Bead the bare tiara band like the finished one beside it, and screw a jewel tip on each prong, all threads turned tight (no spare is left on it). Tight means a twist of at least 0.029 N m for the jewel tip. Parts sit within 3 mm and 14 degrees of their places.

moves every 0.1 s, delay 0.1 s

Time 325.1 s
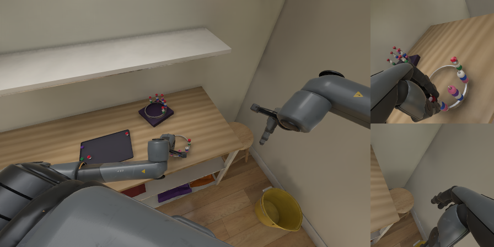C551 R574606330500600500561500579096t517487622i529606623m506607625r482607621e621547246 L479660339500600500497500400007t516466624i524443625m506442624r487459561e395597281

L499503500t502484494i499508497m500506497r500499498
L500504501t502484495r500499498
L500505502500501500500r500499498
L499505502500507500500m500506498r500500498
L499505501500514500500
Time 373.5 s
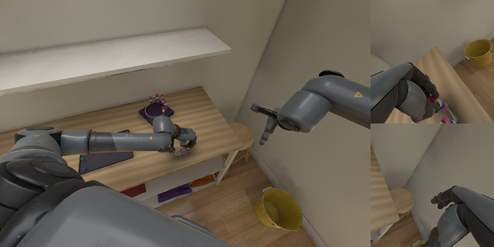C551 R574606330500600500561499579096t517487622i529606623m506607625r482607621e621547246 L500659346500600500408501462005t516464623i524443624m506442624r486458558e400585303

L498506502500527501500
L498506502499529501500
L497506502499529501500e516489519
L498506502499529501500e516500513
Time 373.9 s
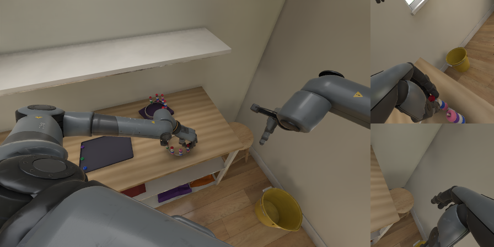C551 R574606330500600500561499579096t517487622i529606623m506607625r482607621e621547246 L500659346500600501400500499005t516464623i524443624m506442624r486457557e404574313

L498506502499529501500
L499506502500530501500
L499506502500530501500
L499505501499526501500
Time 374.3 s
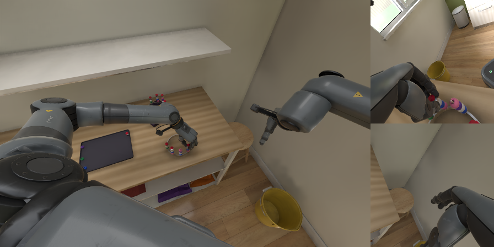C551 R574606330500600500561499579096t517487622i529606623m506607625r482607621e621547246 L500659346501600501409500542005t517464622i525442624m506442624r486457557e410575318

L499505501499521501500
L499505501500514501500
hold
hold
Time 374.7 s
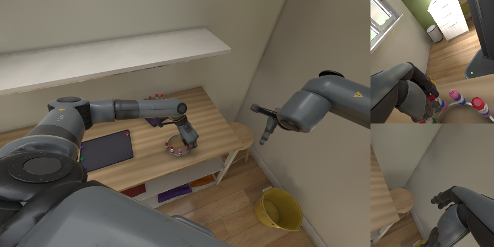C551 R574606330500600500561499579096t517487622i529606623m506607625r482607621e621547246 L500659346501600500427500568005t517464622i525441624m506443624r486457557e417577321

L500505501499509501500
L500505501499519501500
L500505501500525501500
L500505501500529501500
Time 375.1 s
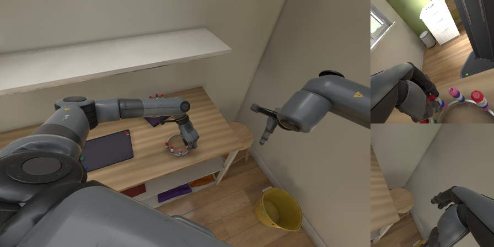C551 R574606330500600500561499579096t517487622i529606623m506607625r482607621e621547246 L501659346501600500437500578005t518464623i525441624m506443624r486457557e421578323

L500505501500527501500i499510497m500505498
L500505501500522501500e521500507
L499504500500513501500
L499504500t497486496i499511497m500504499
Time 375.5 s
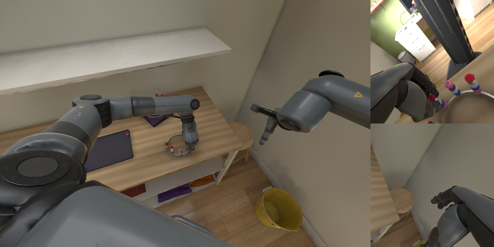C551 R574606330500600500561499579096t517487622i529606623m506607625r482607621e621547246 L501659346500600500471500596006t519464623i525440625m506444623r486457557e430578326

hold
L499504500500501500500
hold
hold
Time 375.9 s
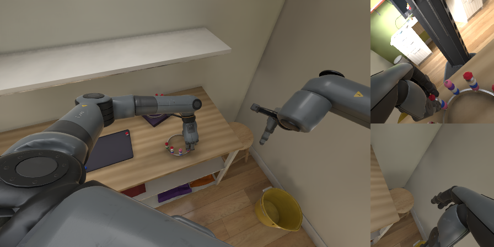C551 R574606330500600500561499579096t517487622i529606623m506607625r482607621e621546246 L501659346500600500474500597005t519464623i525441625m506444624r486457557e431578326

Lt497490496i499509497m500503498
L499504500t499496499i500503499m500501500
L500502500t500501500i500499500m500499500
L500500500500498500500t500501500i500499500m500498500
L500501501500485500500t500502500i500498500m500497500
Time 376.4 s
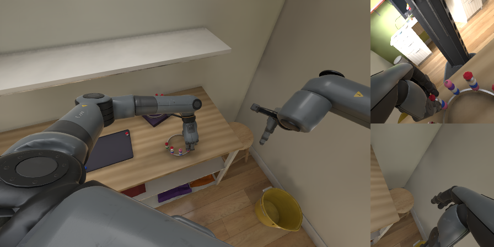C551 R574606330500600500561500579096t517487622i529606623m506607625r482607621e621546246 L501659346500600500474500597008t519466624i525439626m506443624r486457557e431578326

L500502500500469500500t500502500i500498500
L500501500501456500500t499505500i501494500m500493501r500501502e464496487
L500500500501448500500t499505500i500495499r500501505
L499499499500449499500i500498499r500503507
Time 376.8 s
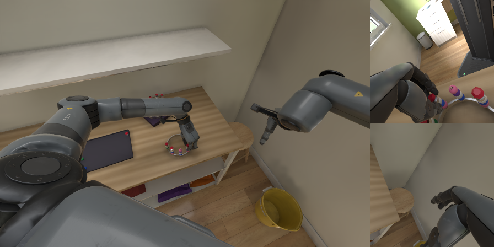C551 R574606330500600500561500579096t517487622i529606623m506607625r482607621e621546245 L501660346499600501429499571016t519469624i525435626m506438624r487458558e421577323

L500499499500452499500t499501500r500502507e467488484
L501499499501456499500t499500500i500501500r500501505
L501499498501460498500t499500500e476507478
L502499497500462498500
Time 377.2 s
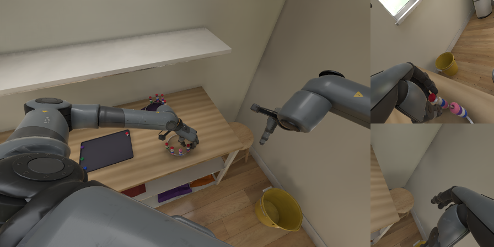C551 R574606330500600500561500579096t517487622i529606623m506607625r482607621e621546246 L500660346498600500400498507020t517471624i525434625m506435625r487460565e407573316

L502499497500461499500r500500501
L502498498501458499500e492544460
L502498500501454499500
L501499501501449500500
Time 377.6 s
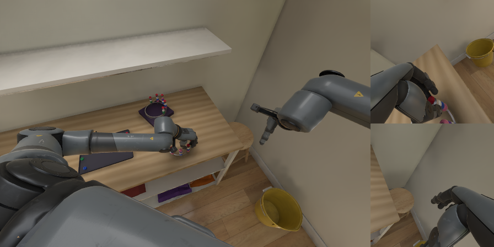C551 R574606330500600500561500579096t517487622i529606623m506607625r482607621e621546246 L501660345500600499414499448020t517471624i525435625m506435625r487460566e400586302

L501499501502446500500
L501498501502451500500e531543470
L500498501501461501500
L500499500501478501500
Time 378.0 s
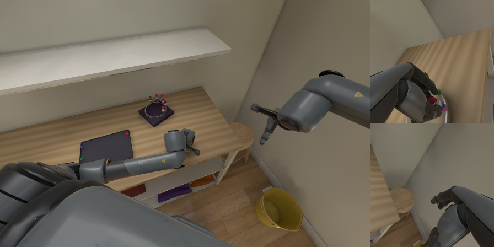C551 R574606330500600500561500579096t517487622i529606623m506607625r482607621e621546246 L500659345501600500472500404020t517471624i525435625m506435625r487460567e409608285

L500500500501492501500
hold
L500500500500500500500
Lt500497500i500503500m500503500
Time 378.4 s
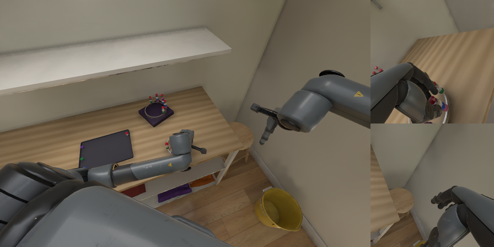C551 R574606330500600500561500579096t517487622i529606623m506607625r482607621e621546246 L500660345500600500485500401020t517471624i525435625m506435625r487460567e414612283

L500500499t500495500i499505500m500505500
L499500499i499505500m500505500
Lt500496500i499506500m500505500
L499500500t500496500i499506500m500505500
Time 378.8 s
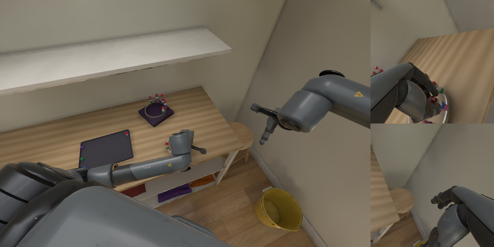C551 R574606330500600500561500579096t517487622i529606623m506607625r482607621e621546246 L500659345500600500484500401011t517467624i525439625m506440625r487460567e414612282

Lt500496500i499506500m500503500
Lt500498499i500502499m500502499
Lt500495498i500503498m500502498r500500498
Li500502498r500500497
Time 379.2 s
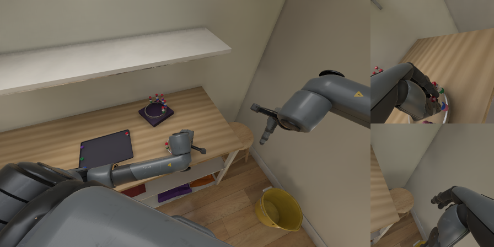C551 R574606330500600500561500579096t517487622i529606623m506607625r482607621e621546246 L500659345500600500484500401008t517466624i524442625m506442625r487460567e414612282

hold
Lr500500497
L500501500500501500500
Lr500500497
L500501500500501500500
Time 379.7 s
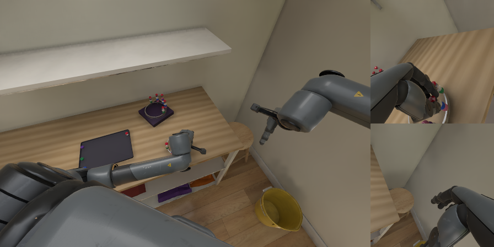C551 R574606330500600500561500579096t517487622i529606623m506607625r482607621e621546246 L500660345500600500484500401008t517466623i524442624m506442624r487460562e414612282

hold
Lr500499499
hold
Lt501494498i500503499m500503499
L499502500t501489496i500505498m500505498r500499499
L499503500t501485495i499507498m500507497r500499498
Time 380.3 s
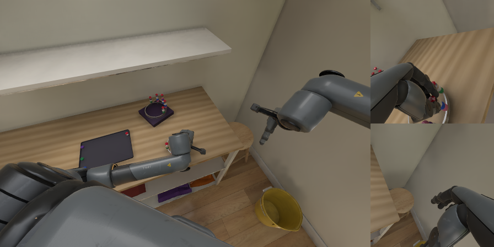C551 R574606330500600500561500579096t517487622i529606623m506607625r482607621e621546246 L500660345500600500483500401007t517465623i524442624m506442624r487459560e414612282

L500504500
L500505501500501500500r500499498
L499505501499508500500
L499505501499515501500
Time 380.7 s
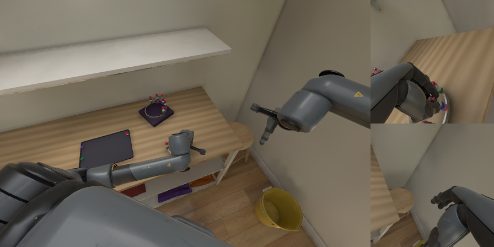C551 R574606330500600500561499579096t517487622i529606623m506607625r482607621e621546246 L500660346500600501481501402006t517465623i524443624m506443624r486457558e413612283

L499505501500521501500
L499505501500526500500
L499505501499528500500m500504499r500500499e481475518
L500505500499527500500e484473521
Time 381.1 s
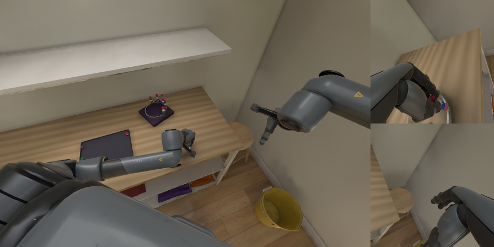C551 R574606330500600500561499579096t517487622i529606623m506607625r482607621e621547246 L500660346500600501449501414005t519465623i524442625m506445623r486457557e407605287

L500505500499524500500i499509497m500502500e488477518
L500506500499520500500e493482514
L499505500499511500500t496486495e497489509
L499505499
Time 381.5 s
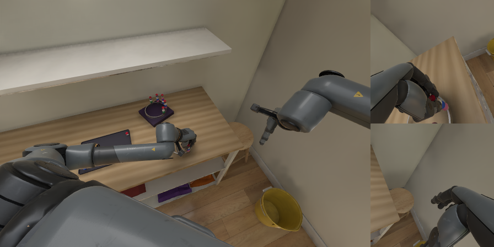C551 R574606330500600500561499579096t517487622i529606623m506607625r482607621e621547246 L500660346500600500425500434005t520465623i525442625m506445623r486457556e401595294

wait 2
Lt498493498i500505499m500501500
L500504499t501500500i500501500m500501500
L500502500t500501500i500499500m500499500
L500500500t500502500i500499500m500498500
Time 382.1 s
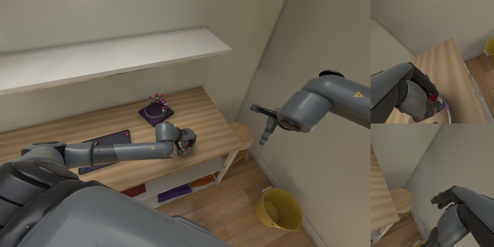C551 R574606330500600500561499579096t517487622i529606623m506607625r482607621e621547246 L500660346500600500424500435006t520465623i525441625m506445623r486457556e401594295

L500496499500501500500t499502500i500498500m500497500
L499489499t499502499i500497499m500496500
L496477501500500500500t498506500i501493499m500491501r500501504
L490470504500497500500t498504500i501495499m500492501r500501505
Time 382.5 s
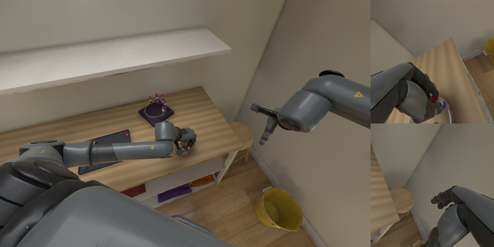C551 R574606330500600500561500579096t517487622i529606623m506607625r482607621e621546245 L500658345500600500423500436012t520468623i525438625m506442623r486457556e400593295

L473479509500487500500t497503501r500501505
L455495513500477500500r500501505
L445506516500472500500r500501505
L441510517500471501500r500501504
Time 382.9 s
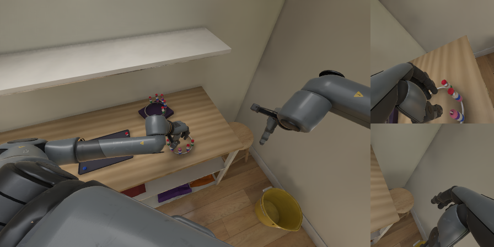C551 R574606330500600500561500579096t517487622i529606623m506607625r482607621e621546246 L488650349500600500437500422022t517472624i525433624m506434624r487459562e392587291

L440512518500471501500r500501503e485493476
L440513519500471500500
L440513519500471500500
L440512518500471501500
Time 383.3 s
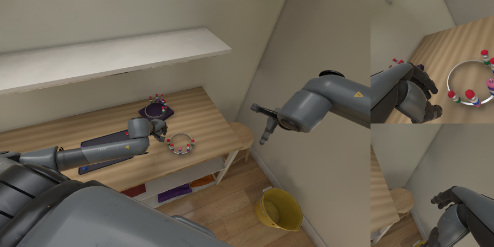C551 R574606330500600500561500579096t517487622i529606623m506607625r482607621e621546246 L462654357501600500476500403022t517472624i525433624m506434624r487460567e386584280

L440512518500471501500e498503487
L440512518500471501500i500501500e500504491
L440512518500471501500e502507493
L441512518500472501500e504509497
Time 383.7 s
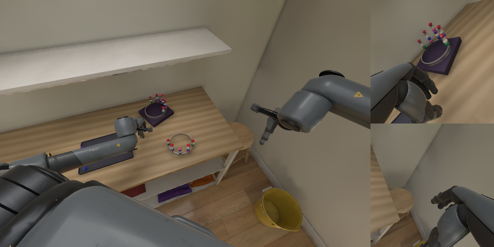C551 R574606330500600500561500579096t517487622i529606623m506607625r482607621e621547246 L436659365500600500520500402022t517472624i525433624m506434624r487460567e385585274

L446511516500474501500e505509500
L455509513500478501500
L468507509500484501500
L481504506500490501500
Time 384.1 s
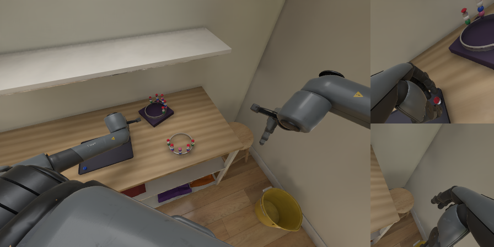C551 R574606330500600500561500579096t517487622i529606623m506607625r482607621e621547246 L412663371500600500556500417022t517472624i525434624m506434624r487460567e386588273

L492502503
hold
hold
hold
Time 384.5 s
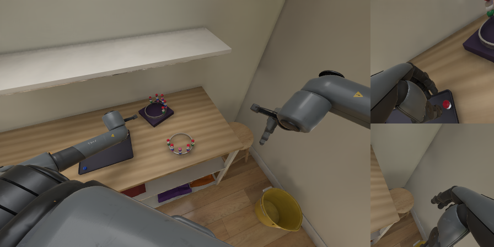C551 R574606330500600500561500579096t517487622i529606623m506607625r482607621e621547246 L407664373500600500563500422022t517472624i525434624m506434624r487460567e387590274

Le503506496
Le510520489
L501499500e518529485
Le522531485
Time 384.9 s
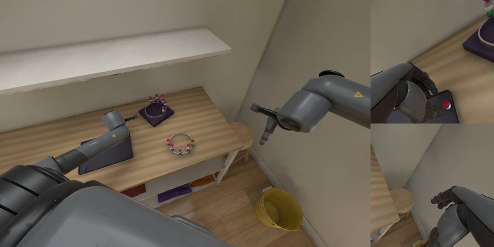C551 R574606330500600500561500579096t517487622i529606623m506607625r482607621e621546246 L407664373500600500563500422022t517472624i525434624m506434624r487460567e390594272

L500499501501500500500e525530487
Le528529488
L500499501e531527491
Le533525493
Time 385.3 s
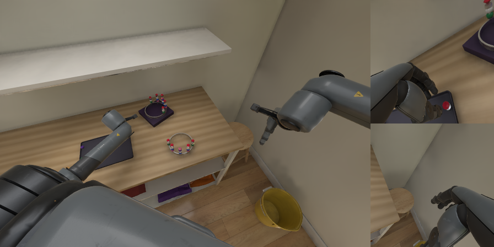C551 R574606330500600500561500579096t517487622i529606623m506607625r482607621e621546246 L407664373500600500563500422022t517472624i525434624m506434624r487460567e400607266

Le535523495
L501499501e536520497
Le537518500
Le534514501
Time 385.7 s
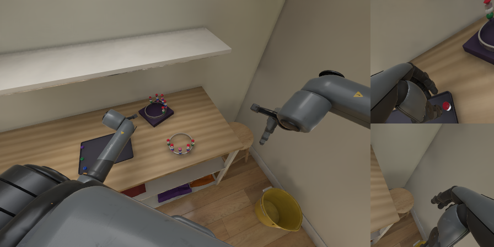C551 R574606330500600500561500579096t517487622i529606623m506607625r482607621e621546246 L407664373501600500563500422022t517472624i525434624m506434624r487460567e416617263

hold
hold
hold
L501503500
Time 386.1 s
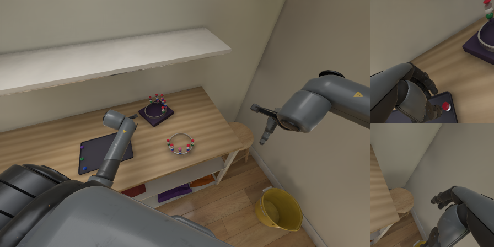C551 R574606330500600500561500579096t517487622i529606623m506607625r482607621e621546246 L407664373500600500563500422022t517472624i525434624m506434624r487460567e424621263

L503506499
L505509499
L505512499
L503512500
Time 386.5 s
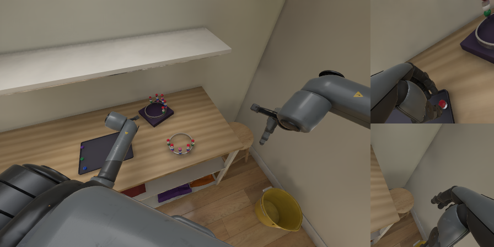C551 R574606330500600500561500579096t517487622i529606623m506607625r482607621e621547246 L408668373500600500563500422022t517472624i525434624m506434624r487460567e425621263

L501511500
L500509500
L500507500
L501504500
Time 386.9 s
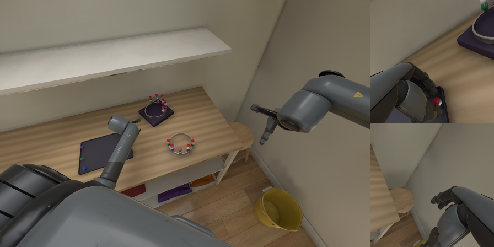C551 R574606330500600500561500579096t517487622i529606623m506607625r482607621e621547246 L409672373500600500563500422022t517472624i525434624m506434624r487460567e426621263

hold
L500500499
hold
hold
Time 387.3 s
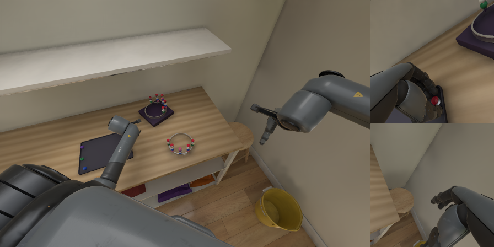C551 R574606330500600500561500579096t517487622i529606623m506607625r482607621e621546246 L409673373500600500563500422022t517472624i525434624m506434624r487460567e426621263

hold
Lt500494499i500503500m500505500
Lt500494499
Lt500495500i500503500
Lt500497500i500503500m500505500
Lt500497500i500503500m500505500
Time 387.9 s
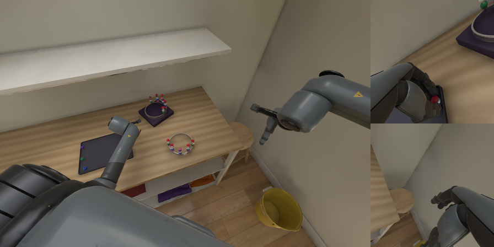C551 R574606330500600500561500579096t517487622i529606623m506607625r482607621e621546246 L409673373500600500563500422013t517467623i525437624m506438624r487460567e426621263

Lt500501500i500499500m500505500
Lm500505500
Lt500498500i500501500m500501500
Lt501492498i500504500m500501499r500500498
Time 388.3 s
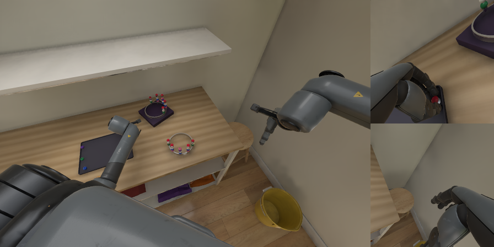C551 R574606330500600500561500579096t517487622i529606623m506607625r482607621e621546246 L409673373500600500563500422011t517468624i525437624m506443625r487460567e426621263

Lt501490497i500504499r500500497
L500496500t500493498
L500490500t500494498i500504498m500503498r500500497
L508484497500499500500t500493498i500505499m500504498r500500497
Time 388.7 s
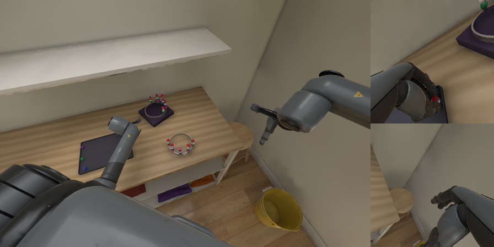C551 R574606330500600500561500579096t517487622i529606623m506607625r482607621e621547246 L409672373500600500563500422008t517465623i525437625m506443625r487460564e426621263

L522479491500498500500r500500497
L537478485500497500500t501492498i500505499r500500497e513504489
L549481481500496500500t501491497i500506498m500504498r500500497e508503488
L556483478500496500500t501490497m500505498e502501490
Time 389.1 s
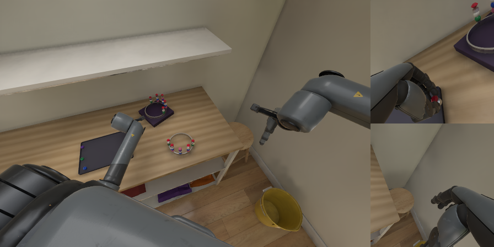C551 R574606330500600500561500579096t517487622i529606623m506607625r482607621e621546246 L418664369500600500565500424008t517465623i525438625m506443624r487460561e430622260

L557484477500496500500t501489497i499506498r500499498e503501494
L557484477499496500500e502500500
L557484478499496500500r500499499e505501505
L557484478500496499500i499507498r500499499e509502508
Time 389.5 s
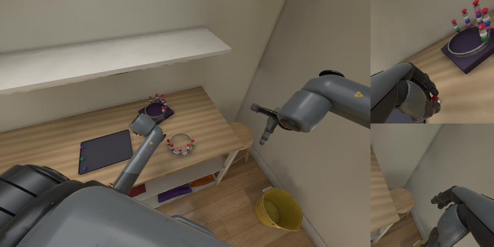C551 R574606330500600500561500579096t517487622i529606623m506607625r482607621e621546246 L443657359500600500569501428007t517464623i525438624m506444624r487459558e431623257

L558484477500496499500e511502512
L558484478499496500500e515502516
L557484478499496500500r500499499e525503515
L553489479499496499500e531503509
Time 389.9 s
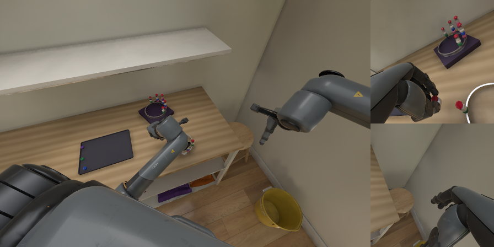C551 R574606330500600500561500579096t517487622i529606623m506607625r482607621e621546246 L468650350500600501574501433007t517464623i525438624m506444624r487458557e436624262

L546498482500497499500
L532507488500498500500
L515513494
L504511498
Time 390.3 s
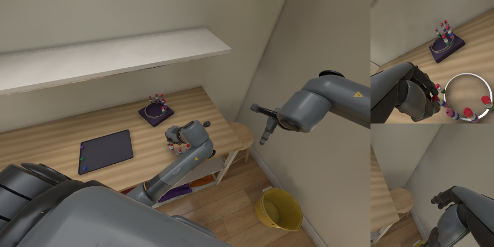C551 R574606330500600500561500579096t517487622i529606623m506607625r482607621e621546246 L487649342499600501577501436007t517464623i525438624m506444624r486457556e447625264

L500506500
hold
hold
hold
